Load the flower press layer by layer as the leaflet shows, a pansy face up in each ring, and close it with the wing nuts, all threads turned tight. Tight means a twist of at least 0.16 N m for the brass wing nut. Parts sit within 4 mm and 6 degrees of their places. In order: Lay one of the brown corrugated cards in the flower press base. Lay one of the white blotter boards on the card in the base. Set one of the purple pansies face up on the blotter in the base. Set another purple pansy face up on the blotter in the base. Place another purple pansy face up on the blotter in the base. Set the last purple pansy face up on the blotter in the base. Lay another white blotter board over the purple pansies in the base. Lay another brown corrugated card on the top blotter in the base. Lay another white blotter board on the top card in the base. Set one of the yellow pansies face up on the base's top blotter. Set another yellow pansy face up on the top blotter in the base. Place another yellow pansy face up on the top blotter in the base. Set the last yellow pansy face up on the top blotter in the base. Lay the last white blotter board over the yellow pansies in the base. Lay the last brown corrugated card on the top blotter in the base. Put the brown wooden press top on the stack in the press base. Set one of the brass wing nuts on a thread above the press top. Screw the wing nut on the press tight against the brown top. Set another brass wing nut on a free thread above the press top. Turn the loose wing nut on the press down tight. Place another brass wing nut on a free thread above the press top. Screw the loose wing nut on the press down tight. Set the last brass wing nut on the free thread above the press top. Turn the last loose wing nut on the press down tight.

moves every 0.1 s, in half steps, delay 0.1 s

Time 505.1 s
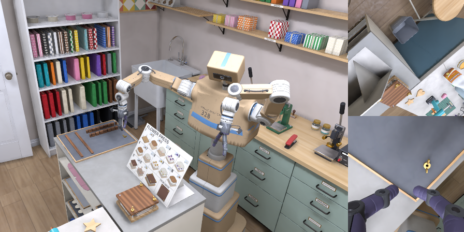C528 R428759695501600500532500595019t500482646i500518647e462674733 L562705556480591463506464407126t500601627i500400630e630631576

B499500485
hold
hold
hold
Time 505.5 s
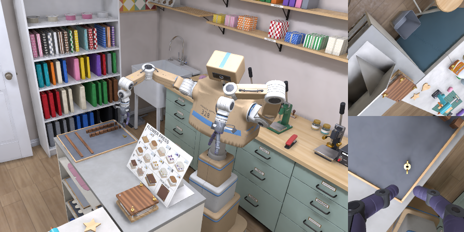C528 R430759704501600500537500593019t500482646i500518647e466674740 L556705558478591464501463407126t500601627i500400630e625631574

B500500500
hold
hold
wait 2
R503502500
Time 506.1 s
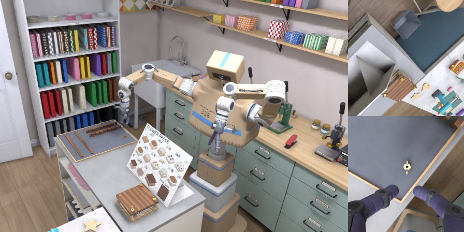C528 R430759704501600500537500593019t500482646i500518647e466674740 L556705558478591464501463407126t500601627i500400630e625631574

R504510501
R504524501
R506536500e494526497
R507546501499498501500e494532497
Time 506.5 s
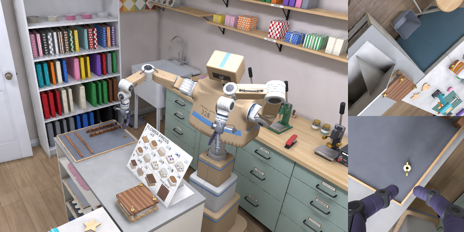C528 R430763704501600500537500593019t500482646i500518647e466675739 L556705558478591464501463407126t500601627i500400630e625631574

R506554503e496532502
R504552501e496528496
R504550501e494530492
R504540501e496526493
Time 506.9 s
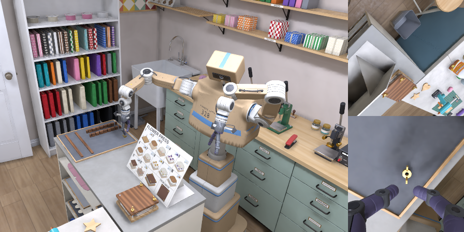C528 R430775704501600500536500593019t500482646i500518647e465682739 L556705558478591464501464407126t500601627i500400630e625631574

R504528501500498503500
R503516500
R503506500
hold
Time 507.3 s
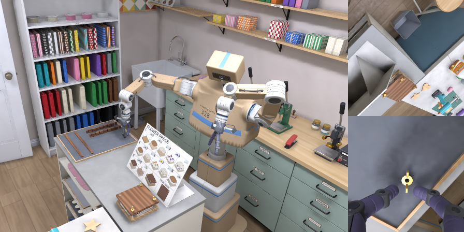C528 R430781704500600500535500594019t500482646i500518647e464686738 L556705558478591464501463407126t500601627i500400630e625631574

hold
hold
Rt500504500i500495500
hold
Rt500504500i500495500
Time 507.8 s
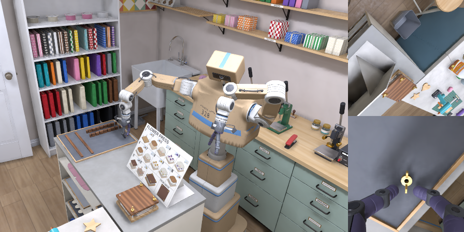C528 R430781704500600500535500594018t500482646i500517647e464686738 L556705558478591464501463407126t500601627i500400630e625631574

Rt500504500i500494500
Rt500504500i500495500
Rt500504500i500494500
Rt500504500i500494499
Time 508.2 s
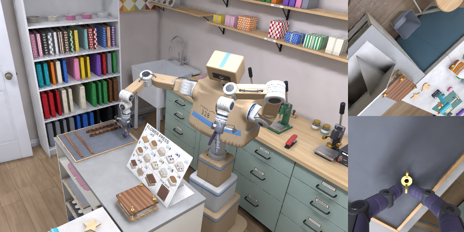C528 R430781704500600500535500594006t500488646i500510647e465686738 L556705558478591464501463407126t500601627i500400630e625631574

Rt500504500
Rt500501500i500498499
R503490500t500506497i500490495
R503480500t500512494i500480490
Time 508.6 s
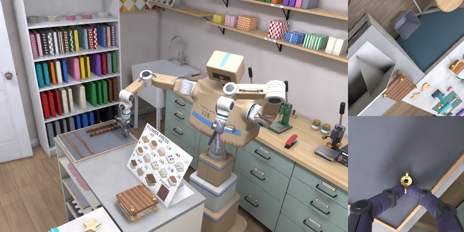C528 R430781704500600500535500594000t500491646i500507647e465686738 L556705558478591464501463407126t500601627i500400630e625631574

R506468497t500516491i500475485
R510450490499496504500i500476486
R517432480496490507500
R525414468496482510500
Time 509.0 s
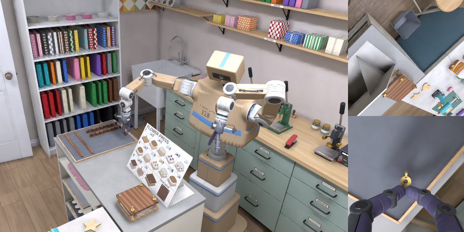C528 R431773703497600499533502594000t500492645i500506646e466684742 L556705558478591464501463407126t500601627i500400630e625631574

R533400454496476516500
R537396447496474518500e506460503
R537394444496474518500e505438491
R537394447496474518500e510424487
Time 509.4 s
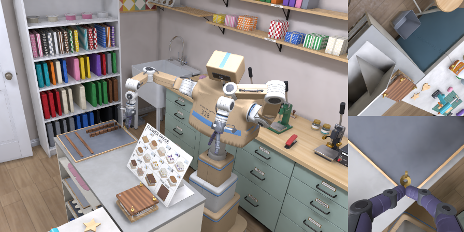C528 R436756694487599494518508598000t500492645i500506646e468679744 L556705558478591464501464407126t500601627i500400630e625631574

R540390447498472520500e514418483
R539394448499474521500e516418477
R534406453499476518500e516428474
R529422461500480514500e516442477
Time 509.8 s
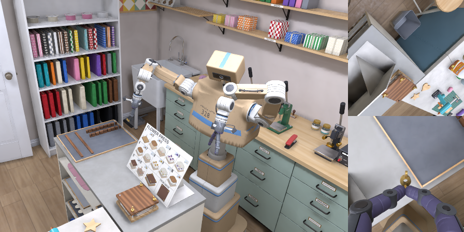C528 R443734683474596489498511599000t500492645i500506646e470663742 L556705558478591464501463407126t500601627i500400630e625631574

R522448474500488508500e512460481
R514470486499494504500
R507484493
R504494498500498500500
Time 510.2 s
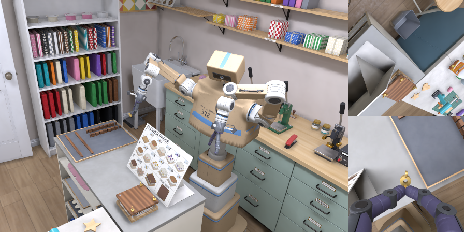C528 R447722677467593485487511599000t500492645i500506646e473654739 L556705558478591464501463407126t500601627i500400630e625631574

hold
hold
B500500501
B500500507
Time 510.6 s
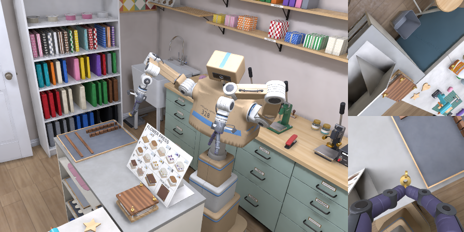C528 R447722676467593485486511598000t500492645i500506646e473654738 L556705558478591464501463407126t500601627i500400630e625631574

B501499516
R503496500 B501499525
B502499534
B502499543
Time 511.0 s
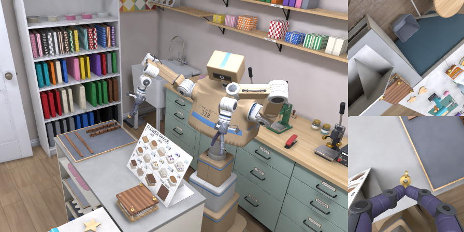C528 R446722667469593483479511597000t500492645i500506646e468654730 L564705556480591463507463407126t500601627i500400630e631631577

B503498551
B503498559
B503498566
B503498570
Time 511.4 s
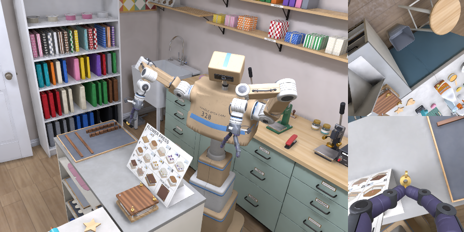C528 R447722646471593479466511593000t500492645i500506646e461654715 L579705553486591460521464409126t500601627i500400630e641631582

B504498575
B504498578
B504498581
R503496503 B504497585
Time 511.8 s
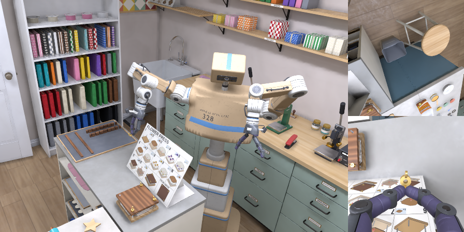C528 R454722614477593473446511583000t500492645i500506646e453654686 L604705553495591458540464416126t500601627i500400630e657631595

B504497584
B505498583
B505498582
B504498579
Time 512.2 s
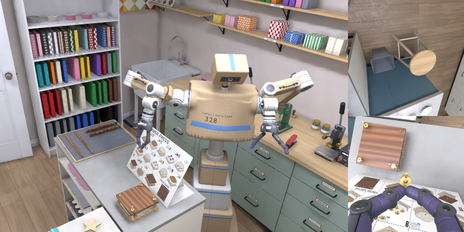C528 R470722582484593468427511568000t500492645i500506646e451654651 L630705560505591458560463429126t500601627i500400630e671631613

B503498574
B503498569
B503498564
B503498557
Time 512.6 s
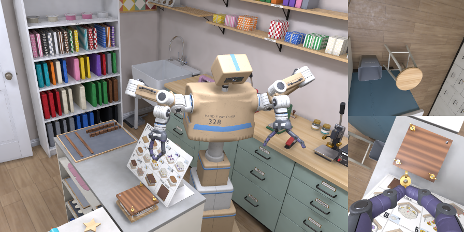C528 R490722559491593466414510551000t500492645i500506646e457654621 L651705570514591460574464443126t500601627i500400630e680631632

B503498549
B502499541
B501499532
B501499522
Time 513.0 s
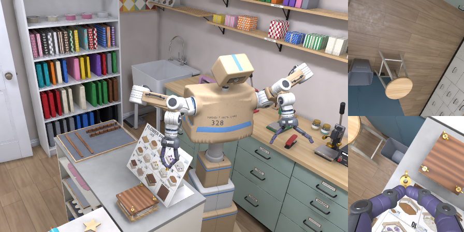C528 R505722545496593465408510538000t500492645i500506646e464654601 L663705579519591463581464454126t500601627i500400630e683631646

B501499513
hold
hold
hold
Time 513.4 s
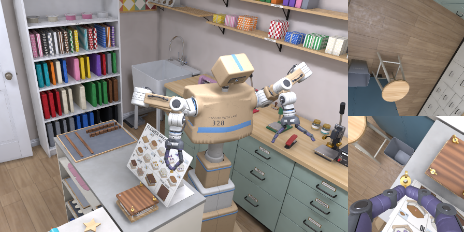C528 R509722543497593465407511535000t500492645i500506646e467654595 L665705582521591463582463456126t500601627i500400630e684631650

hold
R503508500499496499500
R501522496496494496500
R493546490489492495500
R481566488484488493500
